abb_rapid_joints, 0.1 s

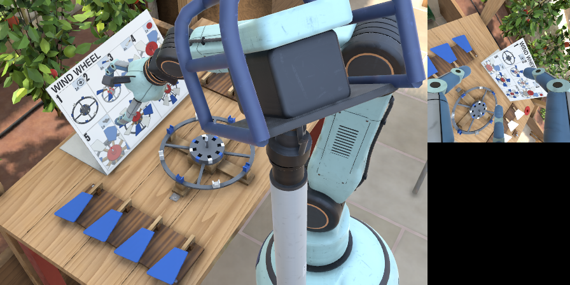R joints -10 -18 124 -17 28 85, 434 42 375, 65 -1 -76, 34 -89 30, 101, tips 0 -63 147, 49 28 147, -49 28 147. Torso joints 291. Base. Camera -193 621 1157, 37 -54 -75, -84 -55 -2
MoveAbsJ [-10.0,-18.5,124.2,-16.7,28.5,84.6], vmax, fine, tool0;
g_MoveTo 101.1;
Set_thumb [0.0,-62.5,146.5];
Set_index [48.6,28.4,146.6];
Set_middle [-49.1,28.5,146.6];
Set_torso [291.3];
Set_base [0.0,0.0,0.0];

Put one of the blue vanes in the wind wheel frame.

MoveAbsJ [-12.7,-7.7,117.3,-13.5,34.9,68.8], vmax, fine, tool0;
g_MoveTo 88.6;
Set_thumb [0.0,-54.5,146.5];
Set_index [44.6,25.4,146.6];
Set_middle [-45.1,25.5,146.6];
Set_base [-0.1,0.0,0.0];
